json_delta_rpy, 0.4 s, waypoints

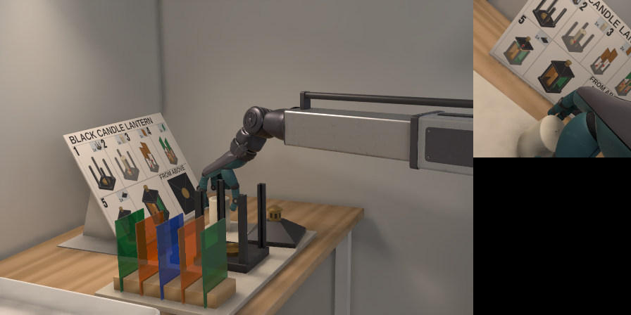R 910 -118 857, -1 0 -100, 98 18 -1, 60, tips 15 9 122, 24 85 123, 6 83 123, -8 32 78, -18 32 70. Camera 39 1018 1256, 57 -80 -20, -81 -58 -2

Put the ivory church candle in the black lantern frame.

{"arm": {"position": {"x": -0.5, "y": -0.4, "z": -2.5}, "rotation": {"roll": -0.1, "pitch": 0.0, "yaw": 0.0}, "grip": 0.53, "thumb": {"thumb_x": 0.0, "thumb_y": 4.9, "thumb_z": 0.0}, "index": {"index_x": 0.0, "index_y": -5.9, "index_z": 0.0}, "middle": {"middle_x": 0.0, "middle_y": -8.0, "middle_z": 0.0}, "ring": {"ring_x": -0.2, "ring_y": 0.1, "ring_z": -0.1}, "little": {"little_x": 0.3, "little_y": 0.2, "little_z": -0.3}}}
